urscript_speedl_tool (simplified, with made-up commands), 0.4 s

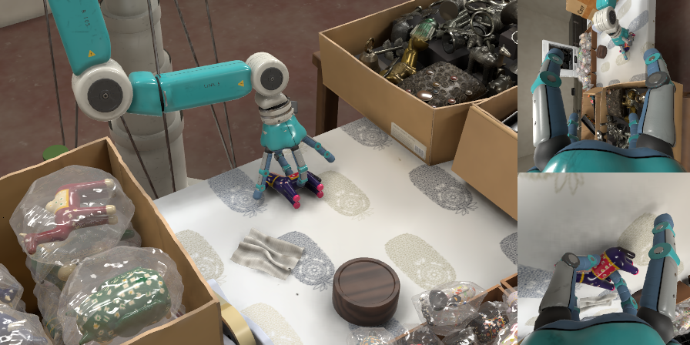R 47 1031 1112, 24 93 -27, 47 -36 -81, 21, tips 0 -15 121, 83 0 118, 0 20 122, -83 0 119. L 129 716 1463, -8 44 -89, -87 41 28, 126, tips 0 73 123, 73 0 123, 0 -73 123, -73 0 123. Camera 1054, -1 67 74, 100 2 0

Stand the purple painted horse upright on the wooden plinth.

right: speedl(in_tool([0.002, 0.067, -0.101, 0.05, 0.13, 0.28]), a=5)
right: rq_move(243)
right: set_thumb([0.000, 0.000, 0.000])
right: set_index([-0.006, 0.000, 0.003])
right: set_middle([0.000, 0.000, 0.000])
right: set_ring([0.000, 0.000, 0.000])
left: speedl(in_tool([0.000, 0.000, 0.000, 0.00, 0.00, 0.00]), a=5)
left: rq_move(0)
left: set_thumb([0.000, 0.000, 0.000])
left: set_index([0.000, 0.000, 0.000])
left: set_middle([0.000, 0.000, 0.000])
left: set_ring([0.000, 0.000, 0.000])
